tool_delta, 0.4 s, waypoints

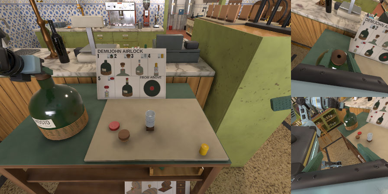R 204 121 109, -88 43 19, 30 19 94, 110. L -384 206 442, -12 58 80, 99 0 15, 46. Head 15 36. Camera 481, 0 58 81, 100 0 0

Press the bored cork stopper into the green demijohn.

R500502501500500500500 L486498513500496500490 E500500
